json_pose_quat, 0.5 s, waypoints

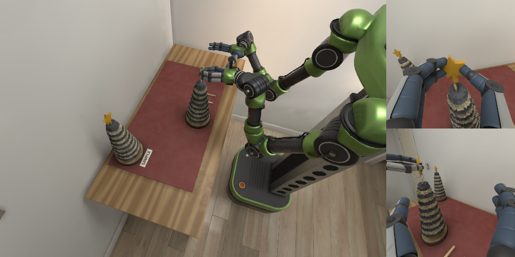R 554 -206 1130, 70 71 8, 71 -70 0, 126, tips 0 -84 140, 12 82 141, -12 83 141. L 583 0 1195, 99 0 -14, -4 -95 -31, 20, tips 0 24 146, 12 -14 147, -12 -13 148. Base. Camera 461 610 1771, 12 -49 -86, -96 -29 3
{"right": {"position": [0.554, -0.206, 1.130], "rotation": [0.284, -0.625, -0.260, -0.679], "gripper": 0.126, "thumb": [0.000, -0.084, 0.140], "index": [0.012, 0.082, 0.141], "middle": [-0.012, 0.083, 0.141]}, "left": {"position": [0.583, 0.000, 1.195], "rotation": [0.105, -0.747, 0.119, -0.646], "gripper": 0.020, "thumb": [0.000, 0.024, 0.146], "index": [0.012, -0.014, 0.147], "middle": [-0.012, -0.013, 0.148]}, "base": [0.000, 0.000, 0.000]}

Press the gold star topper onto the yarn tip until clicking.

{"right": {"index": [0.012, 0.083, 0.141], "middle": [-0.012, 0.082, 0.141]}, "left": {"position": [0.581, 0.003, 1.185], "rotation": [0.136, -0.729, 0.096, -0.664], "gripper": 0.005, "thumb": [0.000, 0.016, 0.143], "index": [0.012, -0.008, 0.145], "middle": [-0.012, -0.005, 0.145]}}
